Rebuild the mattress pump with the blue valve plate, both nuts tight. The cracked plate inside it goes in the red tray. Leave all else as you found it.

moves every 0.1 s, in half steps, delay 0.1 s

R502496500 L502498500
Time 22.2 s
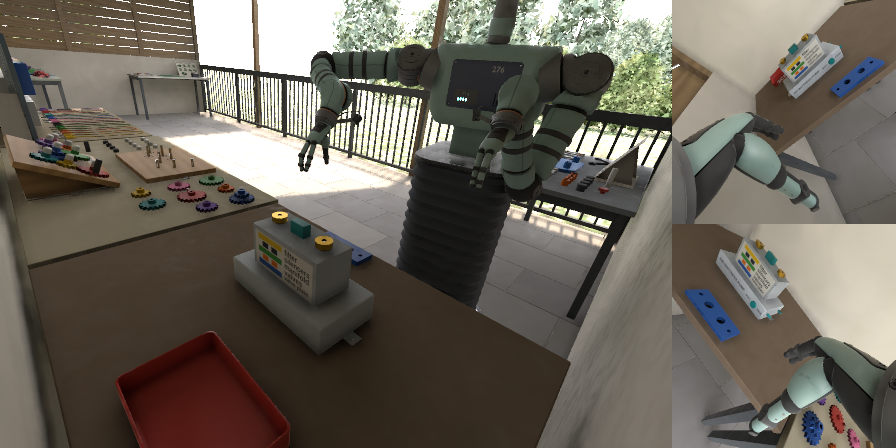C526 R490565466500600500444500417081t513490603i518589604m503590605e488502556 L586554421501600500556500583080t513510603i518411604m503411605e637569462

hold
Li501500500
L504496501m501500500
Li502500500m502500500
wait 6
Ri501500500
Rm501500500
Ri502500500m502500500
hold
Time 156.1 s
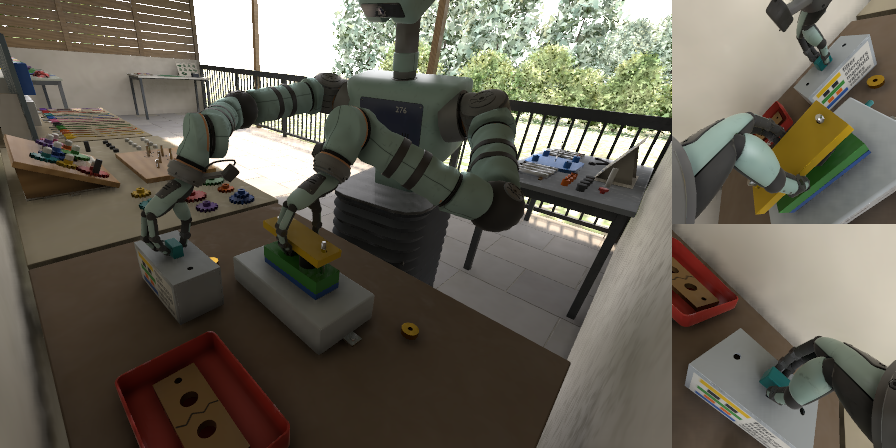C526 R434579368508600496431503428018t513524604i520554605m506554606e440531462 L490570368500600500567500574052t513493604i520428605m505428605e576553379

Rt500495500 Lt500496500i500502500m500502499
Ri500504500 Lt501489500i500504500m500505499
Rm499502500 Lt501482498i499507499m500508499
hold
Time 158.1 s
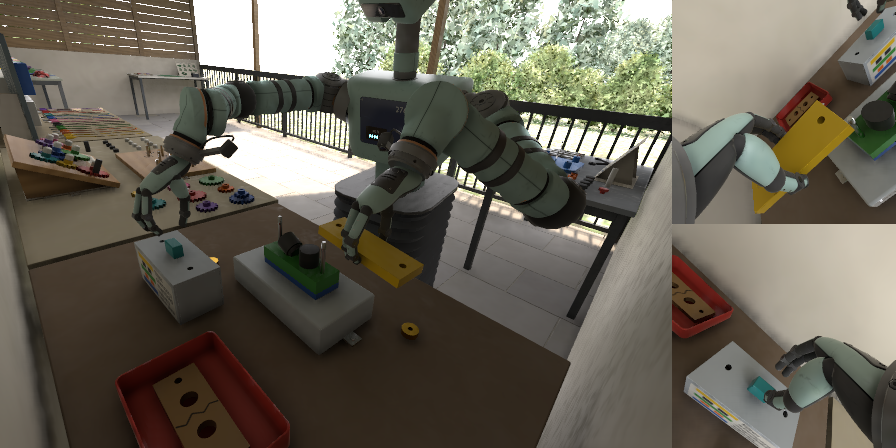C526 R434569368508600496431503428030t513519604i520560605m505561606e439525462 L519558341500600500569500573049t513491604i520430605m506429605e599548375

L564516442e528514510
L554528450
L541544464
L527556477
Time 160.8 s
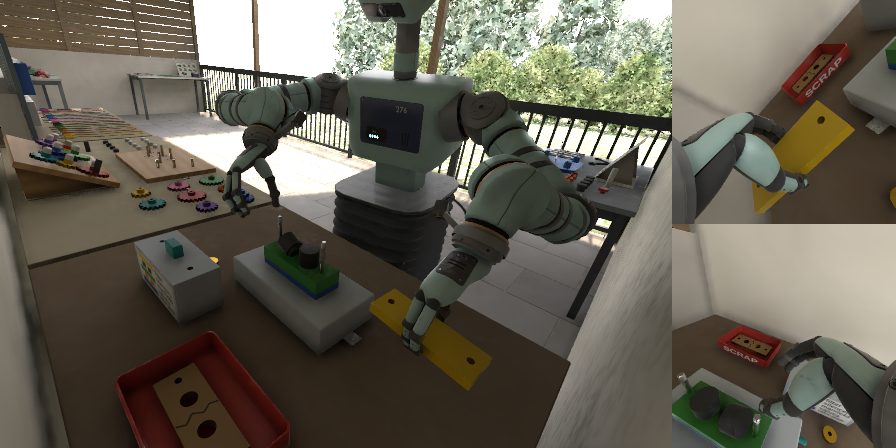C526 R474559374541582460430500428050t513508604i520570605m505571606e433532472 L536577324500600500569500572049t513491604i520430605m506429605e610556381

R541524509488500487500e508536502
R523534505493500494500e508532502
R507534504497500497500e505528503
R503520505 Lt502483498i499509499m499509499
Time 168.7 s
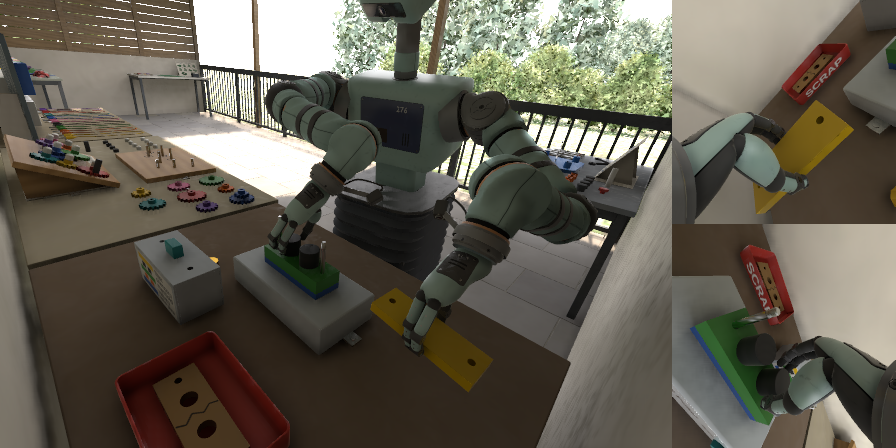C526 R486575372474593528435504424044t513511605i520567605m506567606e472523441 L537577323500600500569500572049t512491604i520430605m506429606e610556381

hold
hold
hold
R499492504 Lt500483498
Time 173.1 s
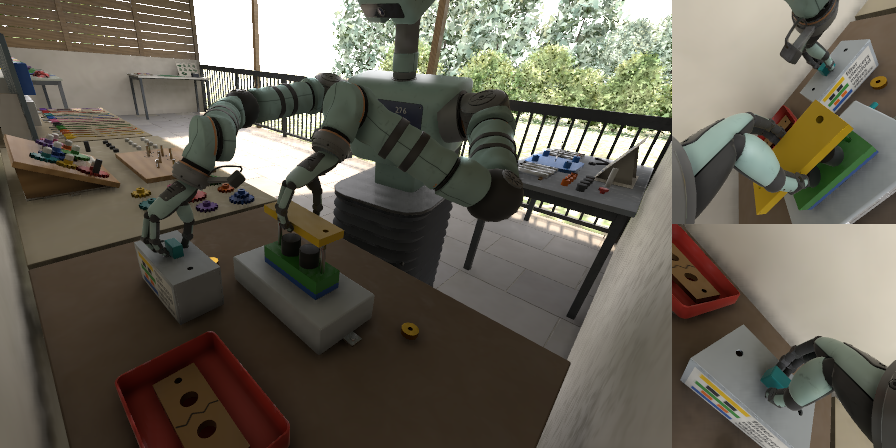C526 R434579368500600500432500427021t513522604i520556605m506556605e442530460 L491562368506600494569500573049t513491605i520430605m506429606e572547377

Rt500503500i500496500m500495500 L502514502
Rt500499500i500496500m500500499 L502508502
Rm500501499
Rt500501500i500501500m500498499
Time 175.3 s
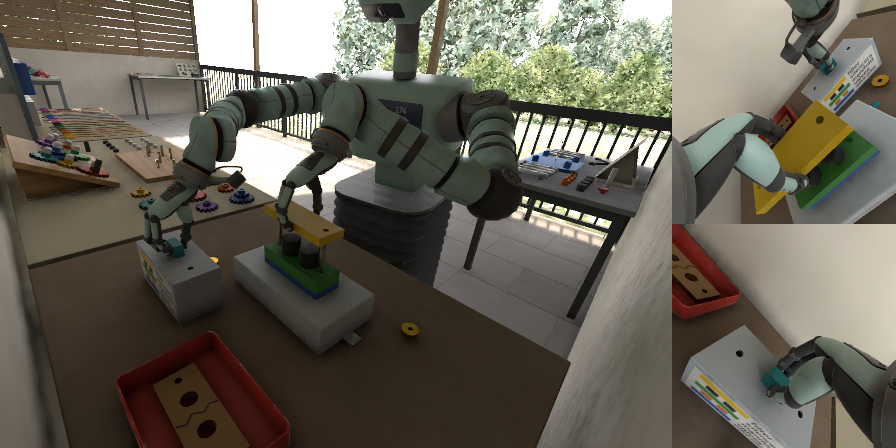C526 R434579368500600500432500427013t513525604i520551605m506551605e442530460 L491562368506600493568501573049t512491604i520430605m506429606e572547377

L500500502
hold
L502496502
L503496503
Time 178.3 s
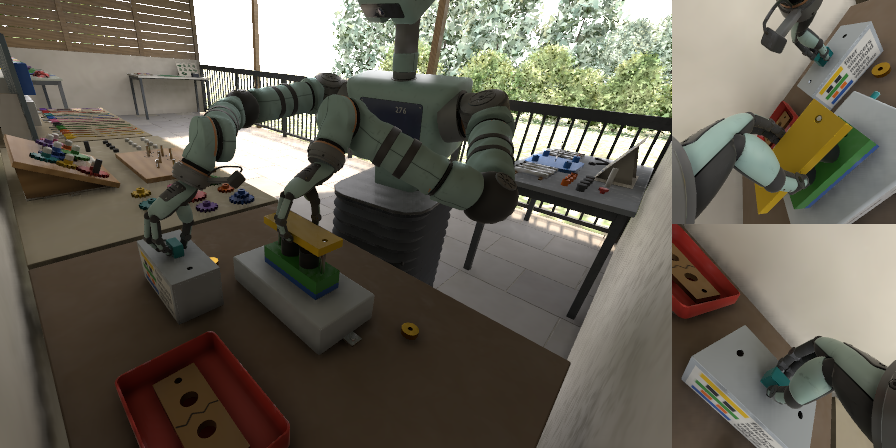C526 R434579368500600500432500427013t513525604i520551605m505550605e442530460 L491567368510599489568502574049t513491605i520430605m506429606e572549378

L499500504
L500500500
hold
L503498503
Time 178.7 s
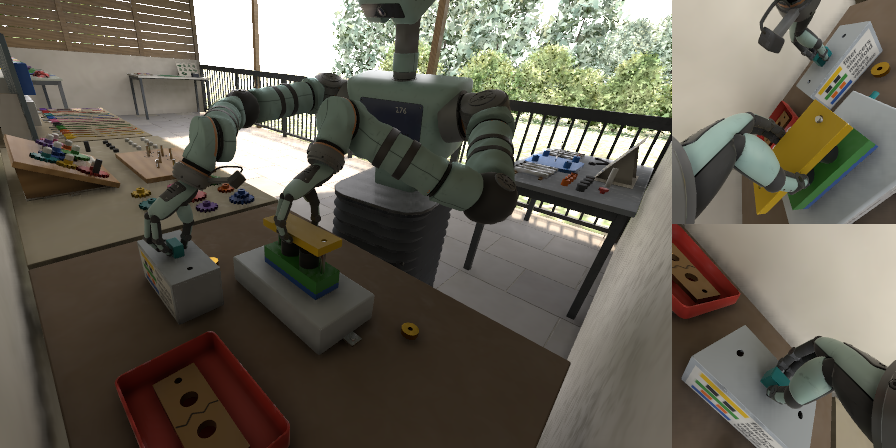C526 R434579368500600500432500427013t513525604i520551605m505550605e442530460 L490567368510599489568502574049t513491604i520430605m506429606e571549378

hold
hold
hold
L502506502
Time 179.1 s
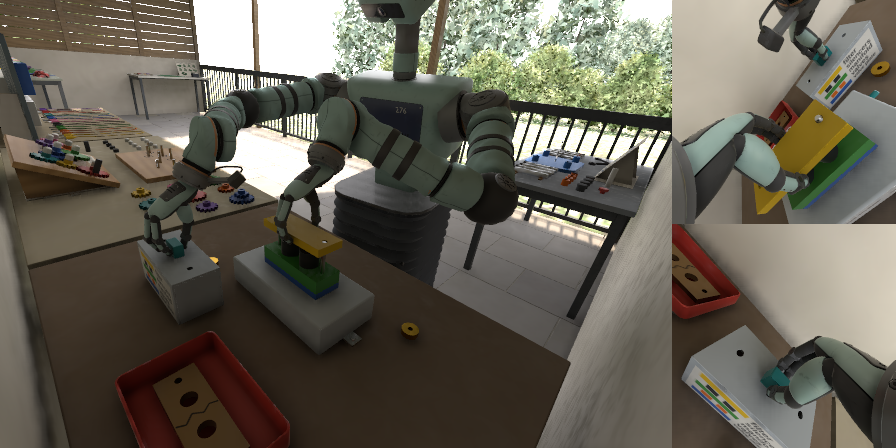C526 R434579368500600500432500427013t513525604i520551605m505550605e442530460 L490568368510599489568502574049t513491604i520430605m506429606e571549378

L502516502t500487499i499507500m500507499
L502514502t500496500i500502500m500502500
L502506502t500501500i500499500m500499500
Lt500501500i500499500m500499500
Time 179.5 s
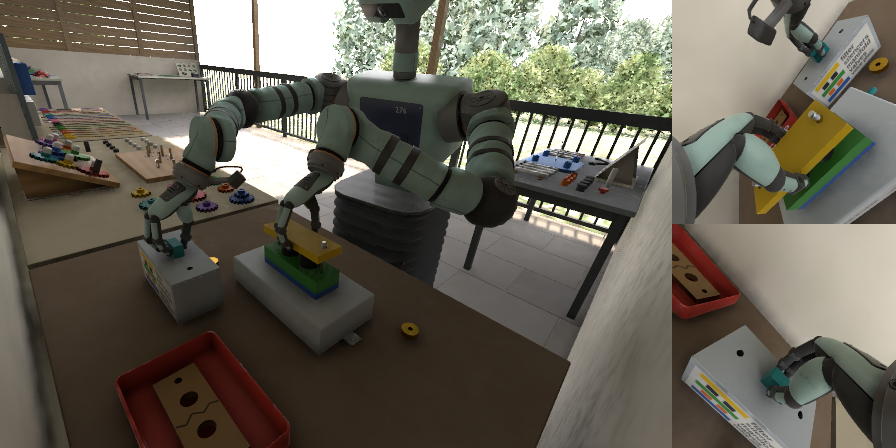C526 R434579368500600500432500427013t513525604i520551605m505550605e442530460 L490571368510599489568502574050t513492605i520429605m506429606e572551379

R501494504 Lt500502500i500498500m500498500
R501472504 Lt500502500i500498500m500498500
R502446502 L502492502t500506500i500495500m500495500
R502420502 L502470502t500508500i500493500m500493500
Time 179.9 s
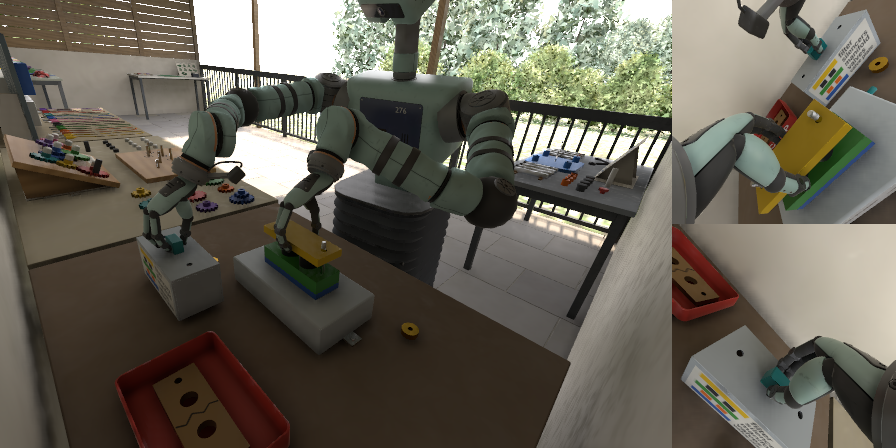C526 R434576368500600500432500427013t513525604i520551605m505550605e441529460 L490571368510599489568502574055t513494605i520427605m506426606e572551379

R503402503 L502446502t500506500
R509398504 L503428503m500497499
R518404504e510450492 L506422501t500497500i500503500m500503499
R534418503e514454491 L513438499t500491500i500510500m500509500
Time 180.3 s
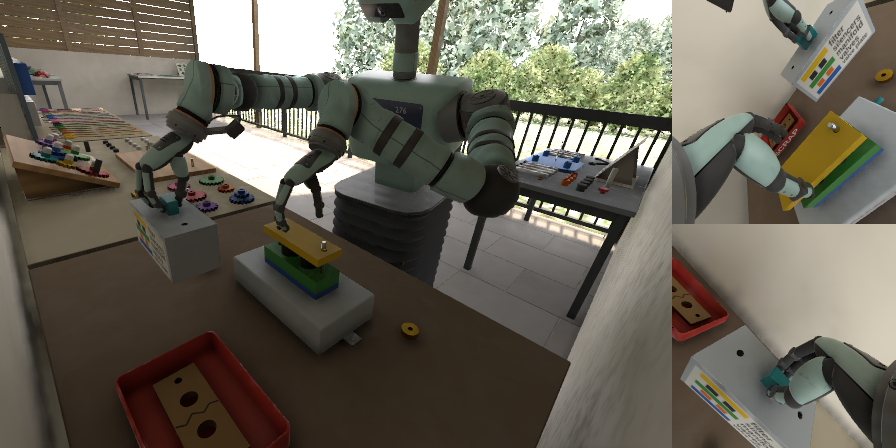C526 R435556368500600500432500427013t513525604i520551605m505550605e441520460 L491559368510599488568502574068t513501605i520420605m506420605e570545377

R553434503 L524462493502502502500t500489500i500512500m500512500
R573450504 L542490485t500493500i500506500m500507500e538512494
R589462503 L560514478503504503500t500496500e558532496
R598470503500502500500 L576530471505506503500t499500500i500502500m500502500e580542499
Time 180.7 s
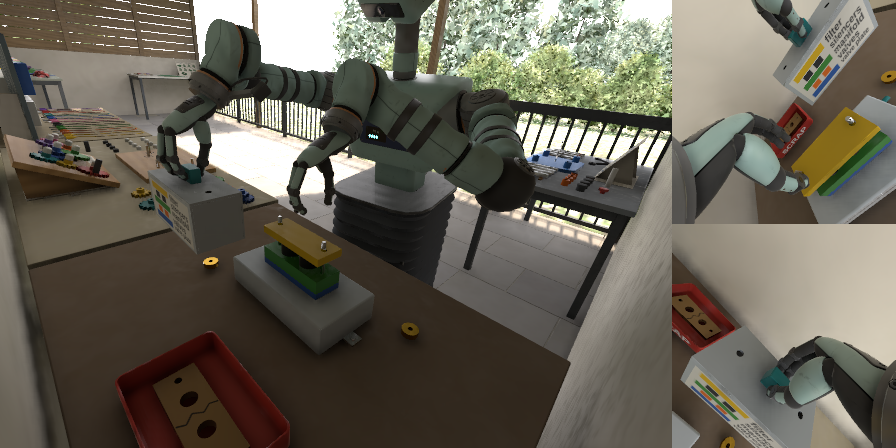C526 R448543368500600500432500427013t513525604i520551605m505550605e444511458 L497554366508599489569502573047t513491605i520431605m506431605e574541375

R603476504 L587542466505506503500t500501500i500501500m500501500
R605478505 L590546464505506503500t500494500i500504500m500504500
R603478506500502498500 L590546464507506504500t500499500i500502500m500502500
R597478507 L589546466507506506500t500497500i500502500e596540531
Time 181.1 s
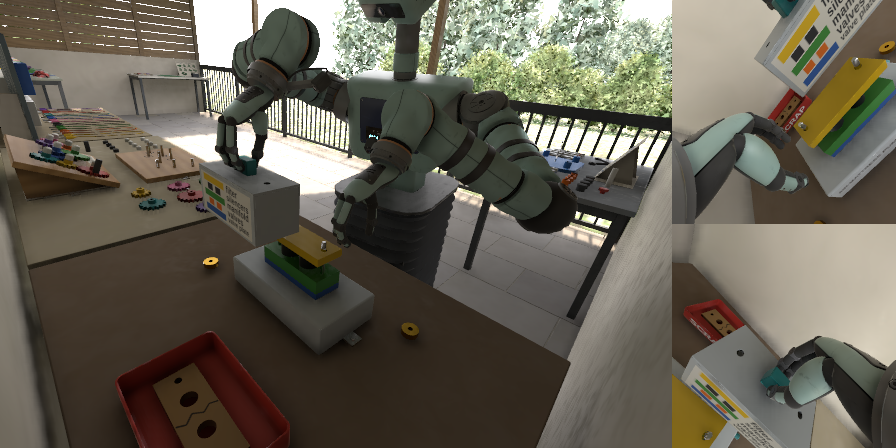C526 R471539369500600500431500428013t513525604i520551605m505550605e451506453 L516563358504600494572501569043t513489605i520433605m506433605e595550376

R587482505 L587548468505504505500t500491499i500505500m500505499e588538538
R567492504500500500500t500515495m500491495 L576554470503504503500t500499500i500501500m499500500e573534540
R544506505 L563562475504504501500i500499500m500499500e557534541
R521530505 L545570483504502501500e539538539
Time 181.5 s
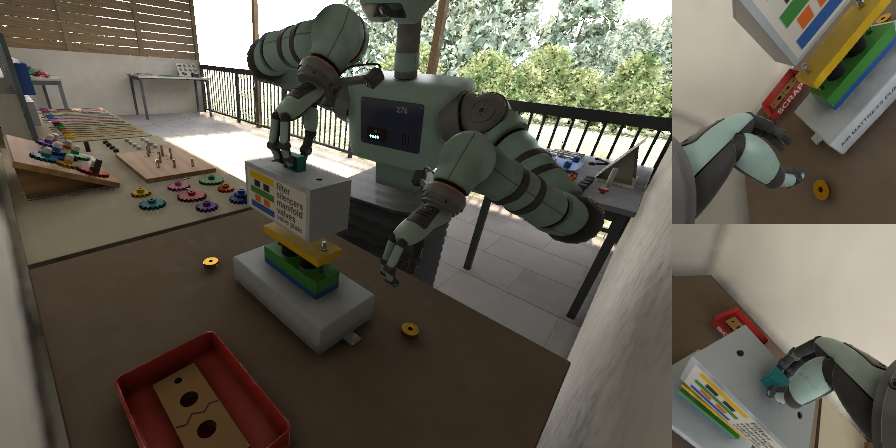C526 R488537369500600500430500428013t513525604i520551605m505550605e461502448 L534576350500600498575501566036t513484605i520436605m505436605e616558384

R507552504 L529574490502502500500m500499500e523540536
R500572502 L515562495
R499582504 L506546501
R499568504 L501522504
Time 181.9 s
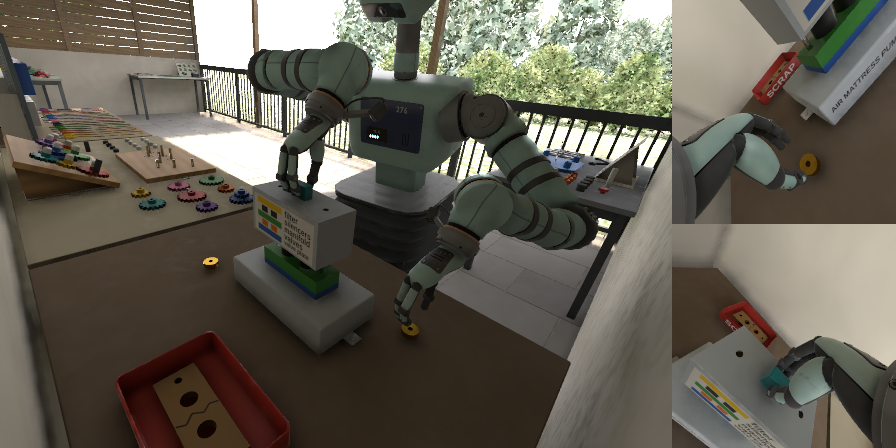C526 R490550369500600500431500428013t513525604i520551605m506550605e461508447 L540591348500600500576500565040t513487605i520434605m505434605e623566392

R501544504 L499504504
R501520504
hold
hold
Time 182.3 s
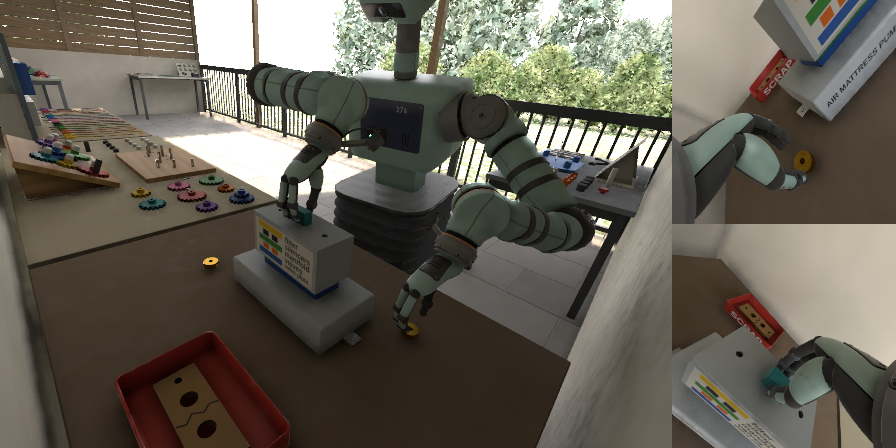C526 R490560369500600500431500428013t513525604i520551605m506550605e461514446 L540593348500600500576500565040t513487605i520434605m505434605e623568393

R499496504
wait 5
R497494503
L497494503
R499496504
hold
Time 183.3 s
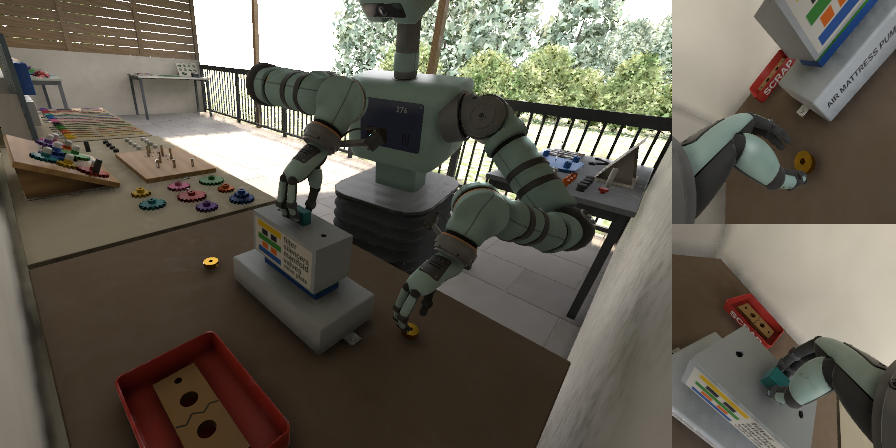C526 R490559369500600500431500428013t513525604i520551605m506550605e460514446 L540593348500600500576500565040t513487605i520434605m505434605e622568393

hold
R500496502498500498500
R500498500499500496500
R500506500498500498500
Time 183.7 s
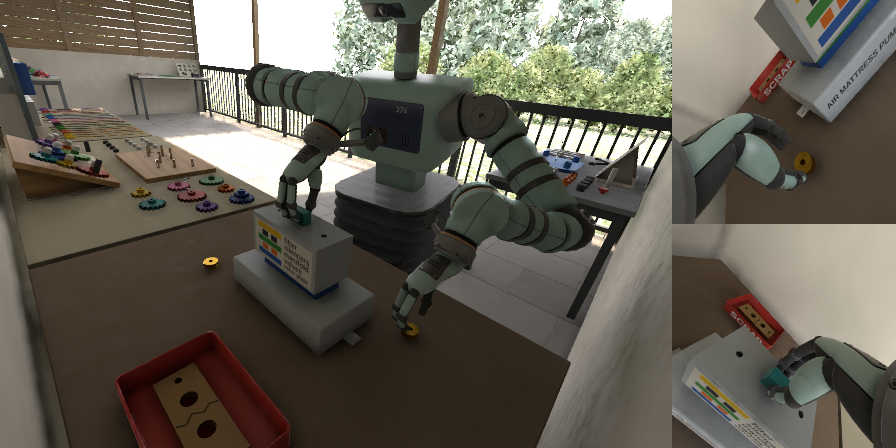C526 R490560369501600500431500428013t513525604i520551605m506550605e460515447 L540593348500600500576500565040t513487605i520434605m505434605e622568393

R500512502
R499514504
R499512504
R502506502
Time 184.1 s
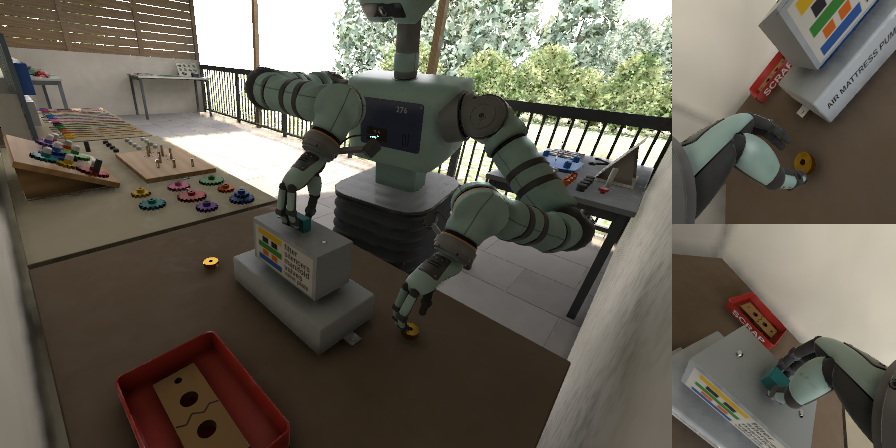C526 R490563368502600499431501428013t513525604i520551605m506550605e460516446 L540593348500600500576500565040t513487605i520434605m505434605e622568393

R503500503
R501498506 L502496502
R498498508
R495498505
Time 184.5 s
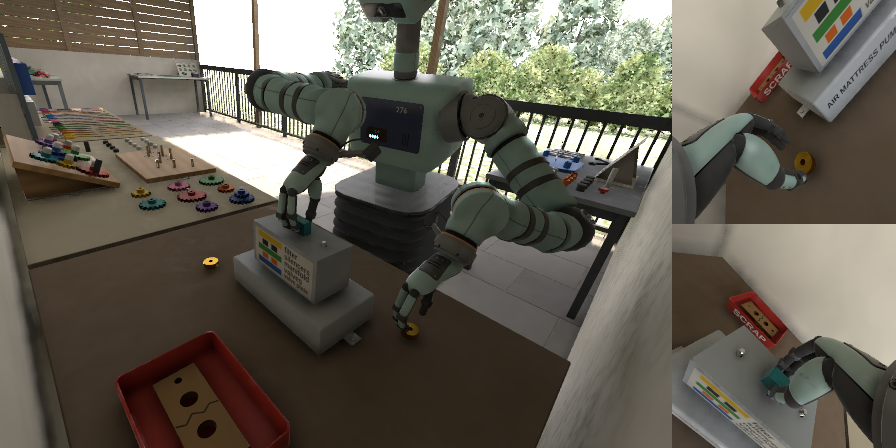C526 R490564368502600499431500428013t513525604i520551605m506551605e460517446 L540593348500600500576500565040t513487605i520434605m505434605e622568393

R496498501
R498498502
R502498502
hold
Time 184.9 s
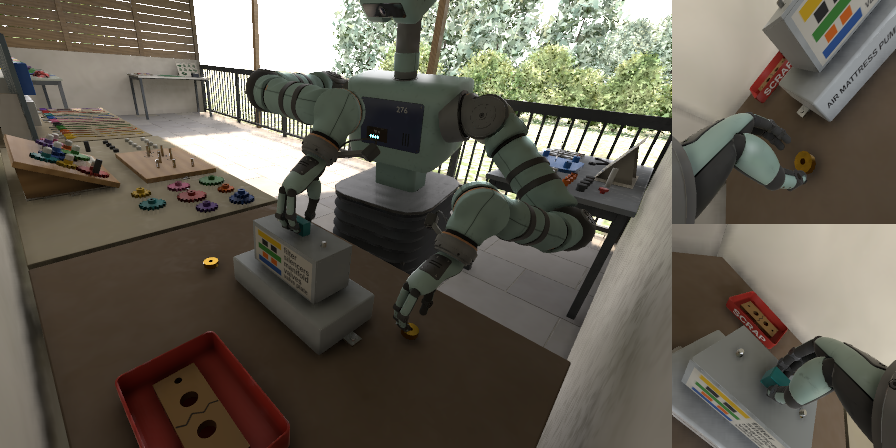C526 R490564368502600499431500428013t513525604i520551605m506550604e460518446 L540593348500600500576500565040t513487605i520434605m505434605e623568393

R501500506
hold
R499496504
hold
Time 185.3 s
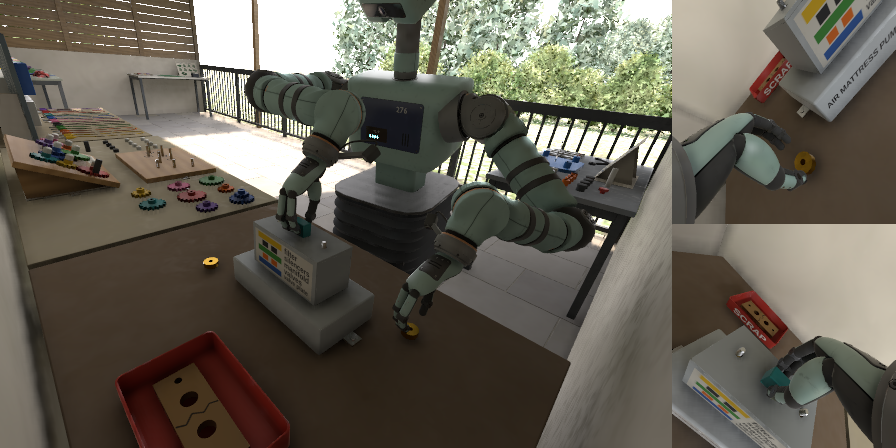C526 R490565368502600499431500428013t513525604i520551605m506550604e460518446 L540593348500600500576500565040t513487605i520434605m505434605e622568393

R499496504
hold
hold
Rt500507498i499497499m499495498
R499498504t501500500i500499500m500499500
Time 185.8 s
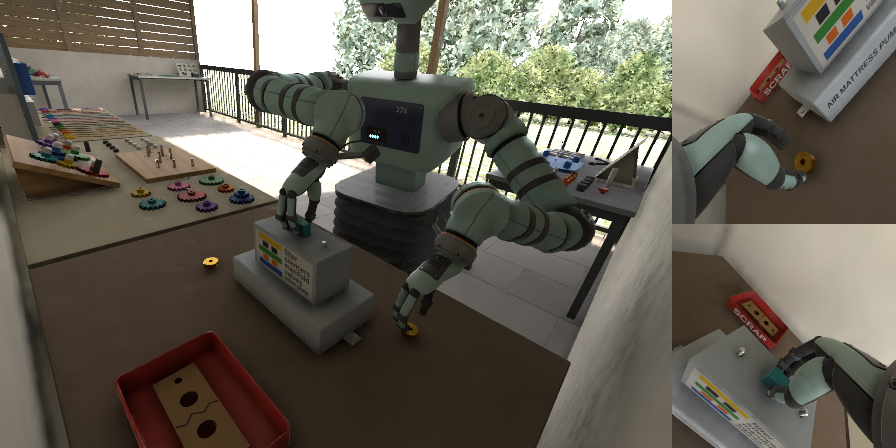C526 R490565368502600499431501428013t513525604i520551605m506550604e460518446 L540593348500600500576500565040t513487605i520434605m505434605e623568393

Rt500499500i500501500m500501500
Rt500499500i500502500m500502500
Rt500499500i500502500
hold
Rt500497500i500504500m500503500
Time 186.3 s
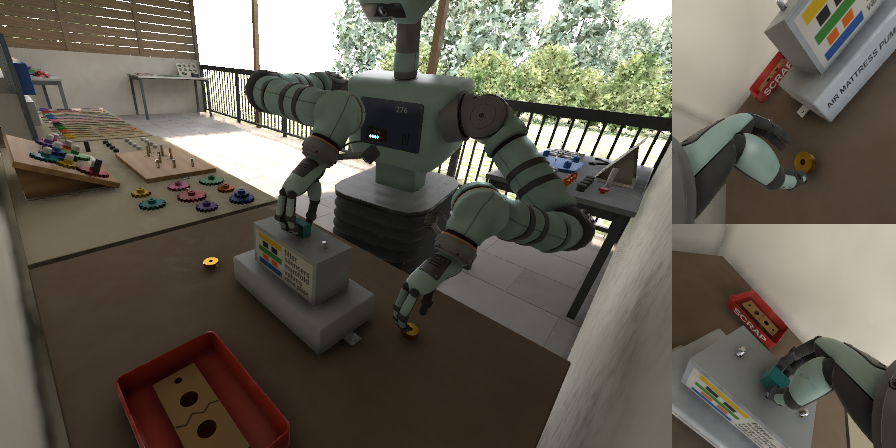C526 R490565368502600499431501428018t513523604i520553605m506553605e460518446 L540593348500600500576500565040t513487605i520434605m505434605e623568393

Ri500503500
Rt500498500i500503500m500504500
Ri500502500m500503500
Ri500502500m500503500
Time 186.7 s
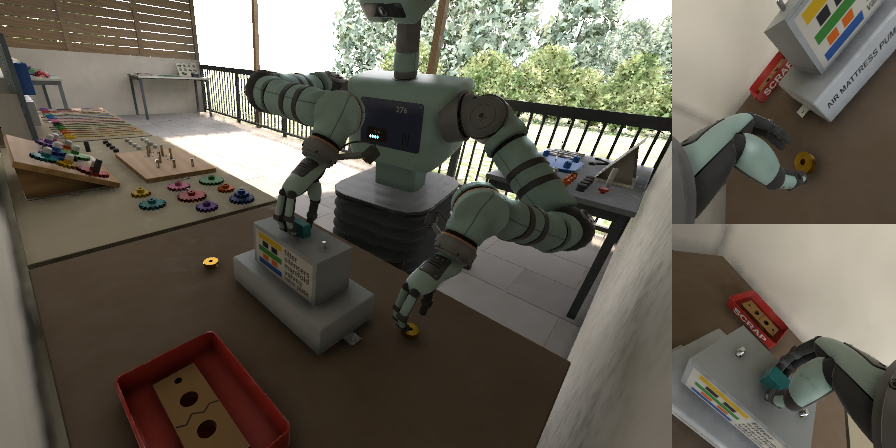C526 R490565368502600499431501428024t513520604i520557605m506556605e460518446 L540593348500600500576500565040t513487605i520434605m505434605e622568393

hold
R499482504
R499460504
R499446504
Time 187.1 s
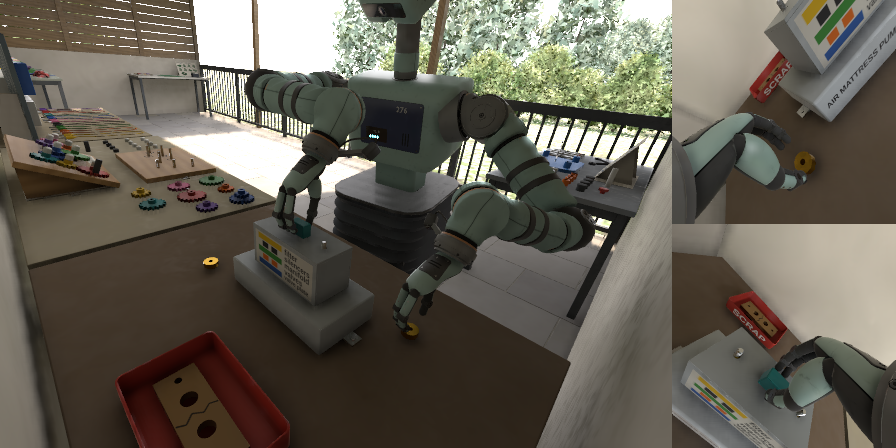C526 R490563368502600499431501428026t513520604i520558605m506559605e460517446 L540593348500600500576500565040t513487605i520434605m505434605e623568393

R499448504
R488462508500498500500t500494500i500506500m500506500
R472486514500494500500t500493500i500508500m500507500
R452504524500488500500
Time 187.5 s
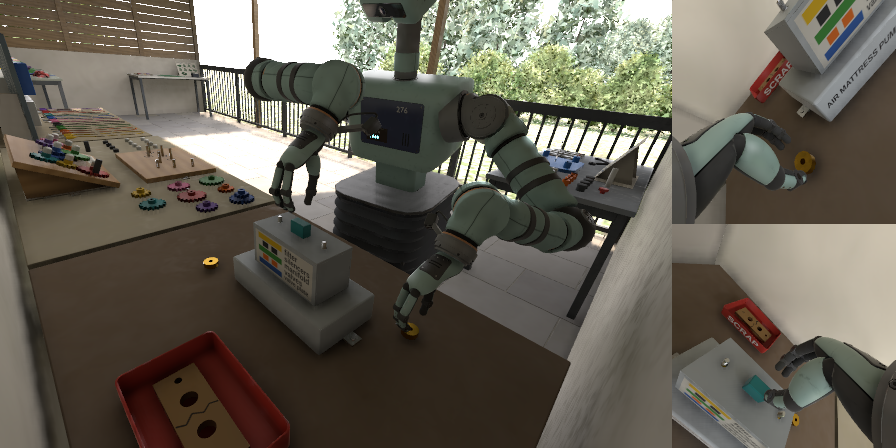C526 R488554369502600499432500427031t513518604i520561605m506561605e459512447 L540593348500600500576500565040t513487605i520434605m505434605e623568393

R430518532500482500500
R414524539500478500500t500498500
R407528541500478500500
R407528543500478502500
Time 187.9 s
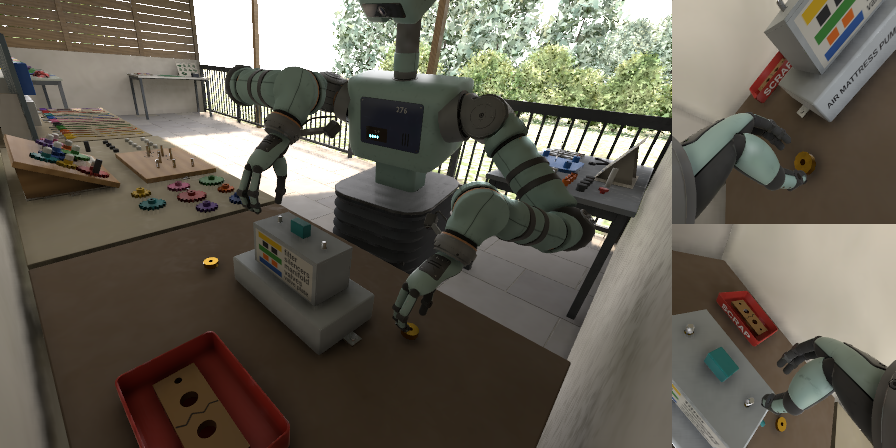C526 R472559376502600499443500418040t513513604i520566605m506565605e445517457 L540593348500600500576500565040t513487605i520434605m505434605e622568393

R409530542502476502500
R416536539502478502500
R425542535500482500500
R436552529500484500500
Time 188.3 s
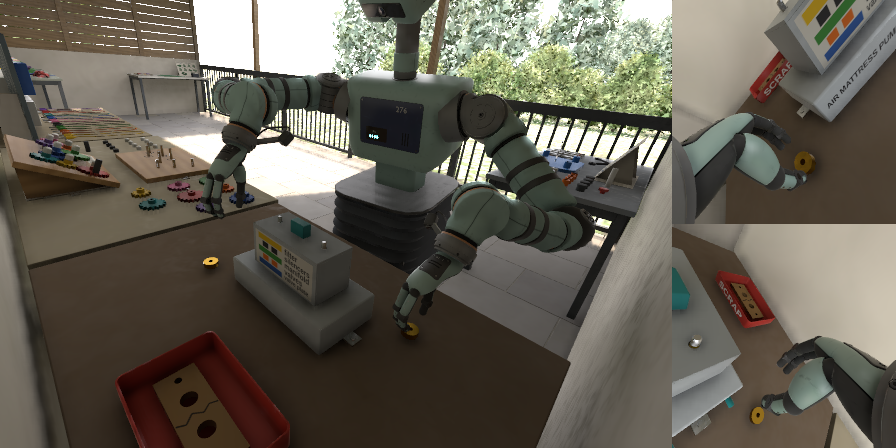C526 R452567384500600500457500410040t513513604i520566605m506566605e431524472 L540593348500600500576500565040t513487605i520434605m505434605e623568393

R448562523500488502500
R461570518500490500500
R475576513500494500500e499538516
R486572509500496500500
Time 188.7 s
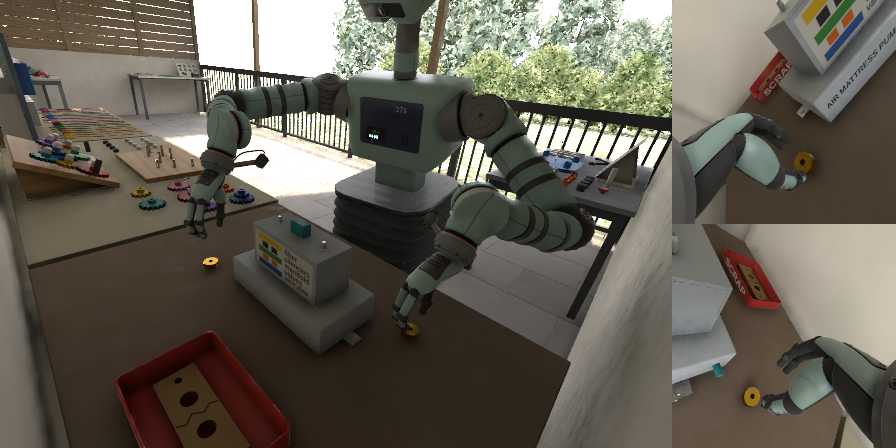C526 R442582389500600500466500406040t513513604i520566605m506566605e427533482 L540593348500600500576500565040t513487605i520434605m505434605e623568393

R495556505
R499534504
R502512502
hold
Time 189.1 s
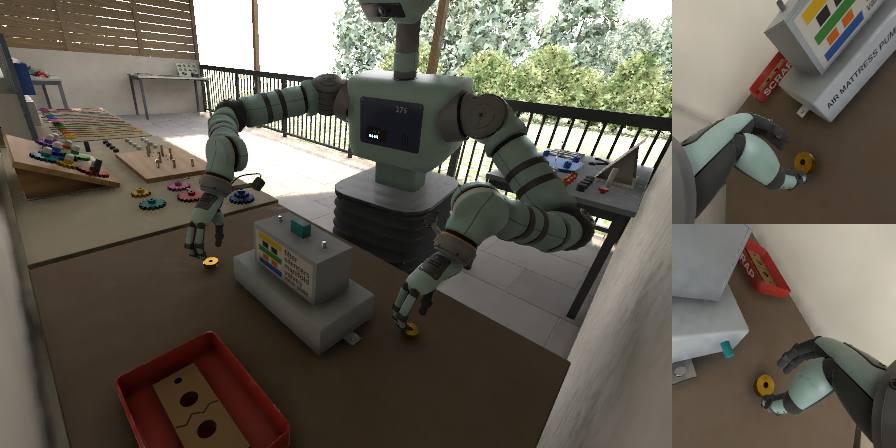C526 R440593389500600500467500406041t513513604i520566605m506566605e428539483 L540593348500600500576500565040t513487605i520434605m505434605e623568393

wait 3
R500496502
hold
hold
R500512502 L501514504
R500528500t500503500i500498500m500498500 L501530504t500497500i500503500m500503500
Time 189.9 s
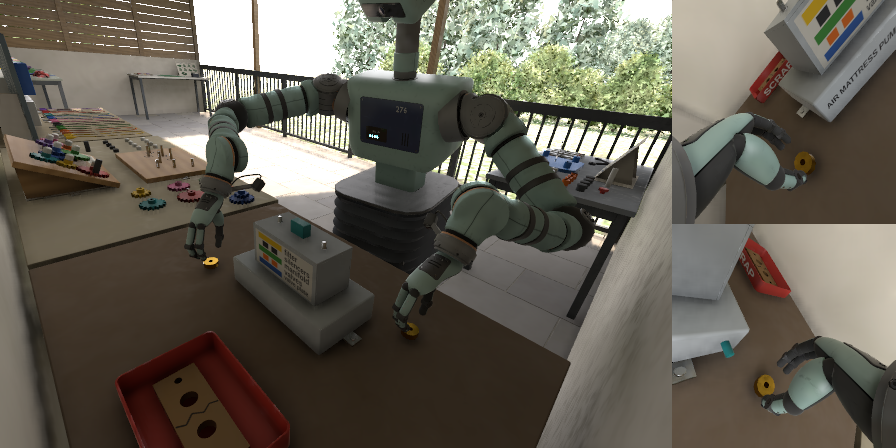C526 R440593389500600500467500406041t513513604i520566605m506566605e428539483 L540593348500600500576500565040t513487605i520434605m505434605e623568393

R500530500500500502500t500505500i500495500m500495500 L499530504t500494500i500505500m500505500
R502524502t500505500 L502524502i500505500
R502514502t500505500i500496500m500496500 L502512502t500495500i500505500m500505500
R502502502t500504500i500496500m500496500 Lt500495500i500505500m500505500
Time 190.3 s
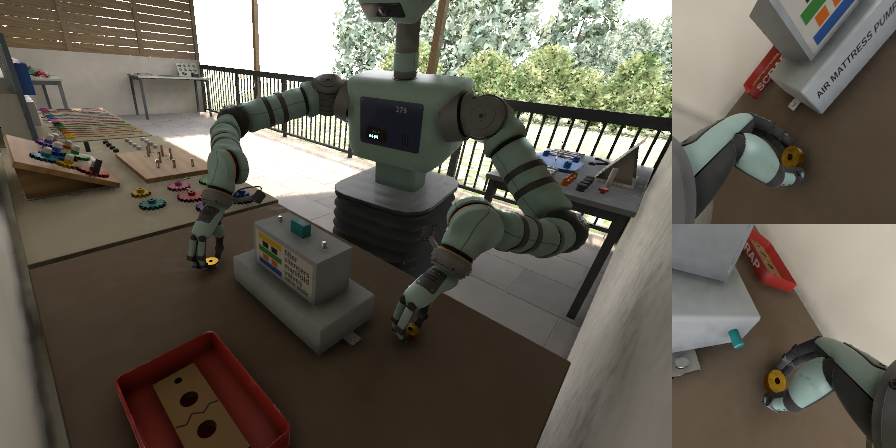C526 R440600389500600500467500406032t513517604i520562605m506561605e429543483 L540600349500600500576500565031t513482605i520439605m505438605e623571396

Rt500504500i500496500m500496500 Lt500495500i500505500m500505500
Rt500504500i500496500m500496500 Lt500495500i500505500m500505500
R500496502t500504500i500496500m500496500 L500498502t500499500i500501500m501500500
Rt500499500i500496500m500501500 Lt501493498i499503499m500502499
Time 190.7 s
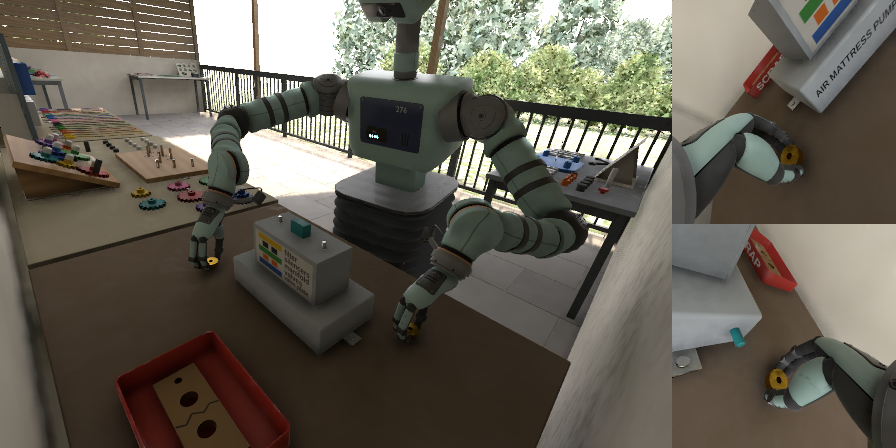C526 R440600389500600500467500406025t513520605i520558605m506558605e429543483 L540600349500600500576500565024t513480605i520443606m505443605e623571396

Rt500506498i500498499m500498499 Lt501486496i499506498m500504498
Rt501513497i499496499m499495498 Lt502482494i499508497m499507497
Rt501516496i499496499m499494498 Lt501484495
Rt501511498m500495499 Li499510498m500508498
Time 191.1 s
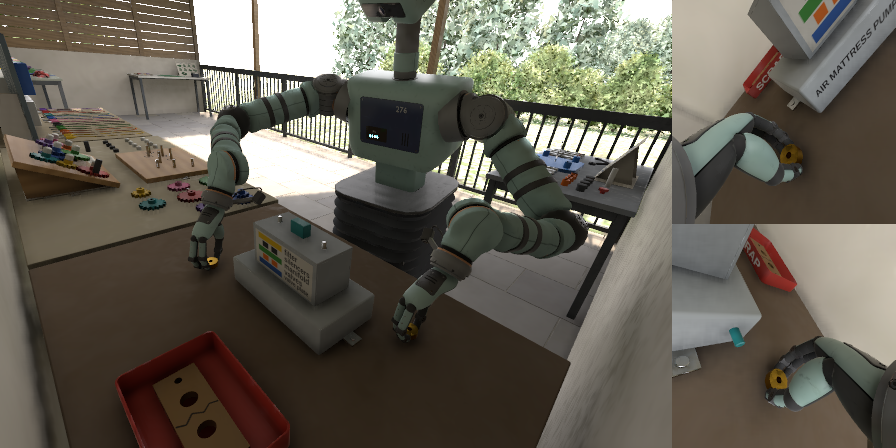C526 R440600389500600500467500406023t513522604i520557605m505557605e429543483 L540600349500600500576500565021t513477604i520443605m505443605e623571396

Ri499494499
R502496500m500494498
Rt501511497
hold
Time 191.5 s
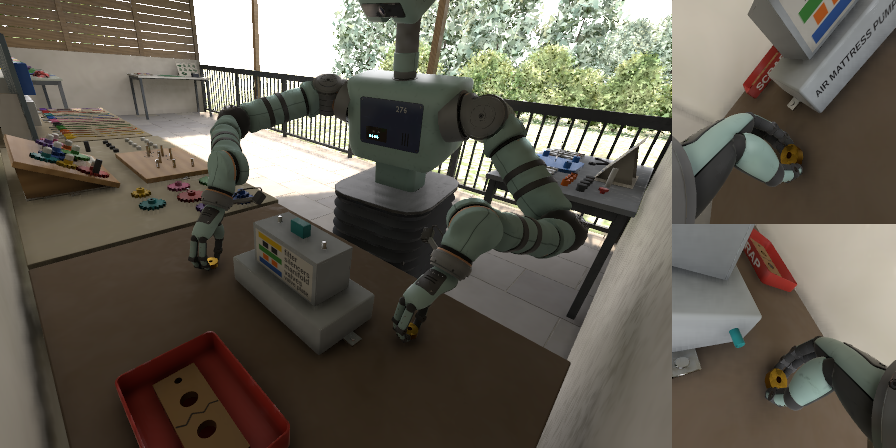C526 R440600389500600500467500406022t513522604i520557605m505557605e429543482 L540600349500600500576500565021t513478604i521443606m506444605e623571396

Rt501512497i499494498
hold
R502486502i499493498m500494498 L500484502
R502464502t501513496 L500464502
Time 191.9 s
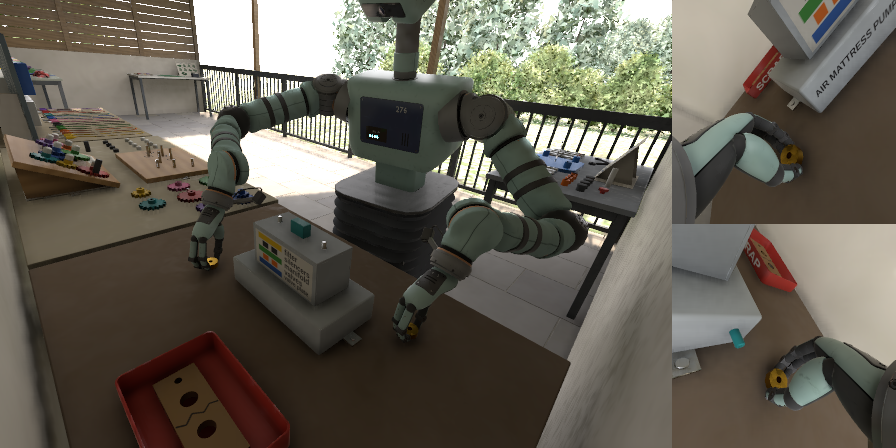C526 R440600389500600500467500406022t513522604i520557605m505557605e429543482 L540600349500600500576500565021t512478604i521444606m506444605e623571396

R500438502 L502438502
R499416504 L502416502e498466471
R503406503t501514496m500493498 L497404503t502484495e491458465
R508406500500498498500t501515496i499492498 L493406505e488452463
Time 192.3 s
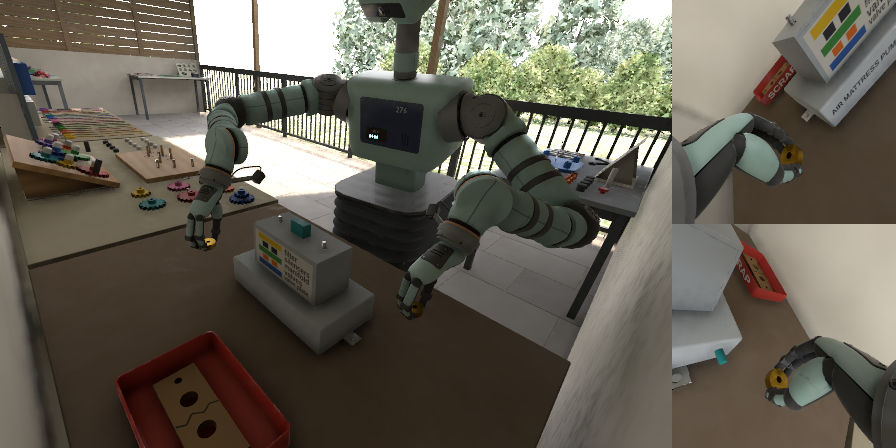C526 R440585389499600499467499406022t513522604i520557605m505556605e427537483 L540586349500600500576500565021t512478604i521444606m506444605e623565391

R519414498500494500500 L482414506e479454463
R532428495500490500500m500493497 L469426510e467462464
R547442490500486500500 L452440514502498500500
R565456485500482500500 L437454517
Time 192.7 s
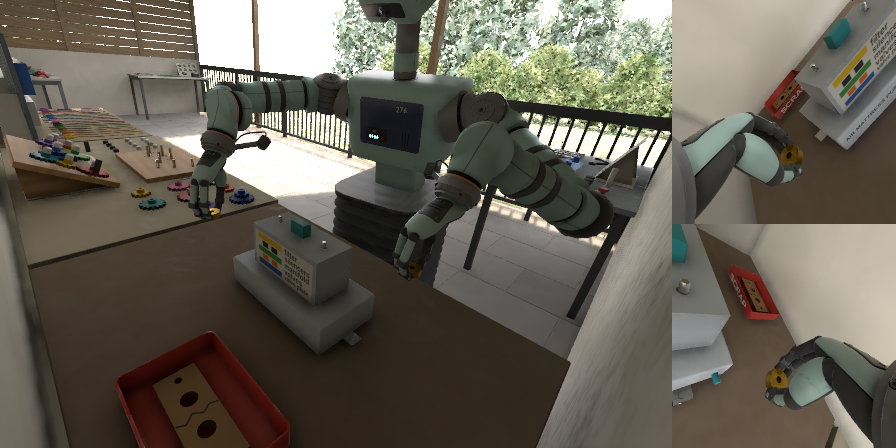C526 R446568387500600499472499404022t513522604i520557605m506556605e426527481 L534568350500600500575500566021t513478604i521443606m506444605e619555384

R578468482500476500500 L422468520500498500500
R590478481500472500500 L411478524500496502500
R592482481500474500500 L409482525500496502500e407498486
R590484481500474500500 L412484526e408498492
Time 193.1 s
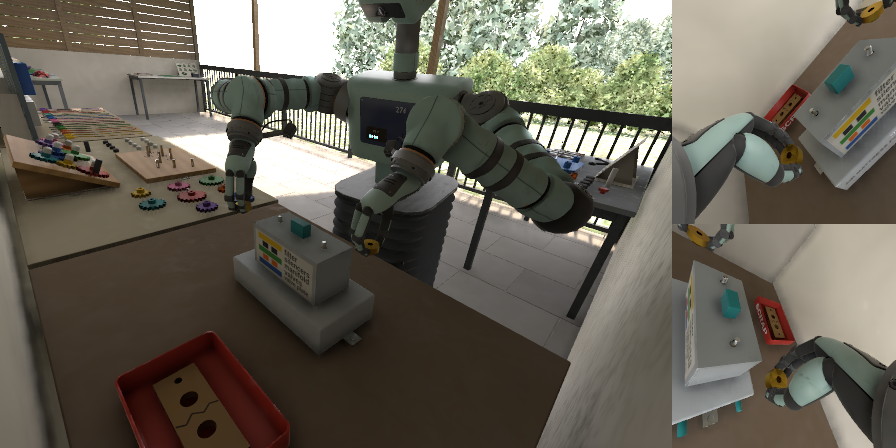C526 R464563383499600500490500400022t513522604i520557605m506556605e430525474 L516563354500600500574500568021t513478604i521443606m506444605e603551377

R577486484500478498500 L425484523500498502500e421496497
R555490490500484498500 L447488517500496502500
R534492495498490500500 L469492512t503484496i498509497m499507497
L488494508
